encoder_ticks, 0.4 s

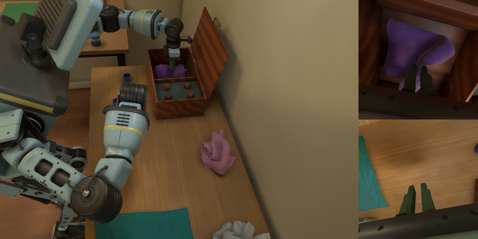R joints 135 50 -80 120 -73 102 -106, 425 -210 179, -1 0 -100, 1 100 0, 13. L joints 127 36 -91 67 92 -93 -151, 646 295 88, 0 0 -100, -2 -100 0, 10. Torso joints 309. Base. Camera 401 -815 959, 18 64 -74, 98 -19 7
3585,2613,1133,3419,1212,3211,837,13,3495,2459,1017,2805,3095,994,335,10,309,0,0,2048

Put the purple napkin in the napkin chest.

3586,2614,1133,3419,1213,3211,837,13,3462,2428,1017,2815,3080,1020,374,5,309,0,0,2048
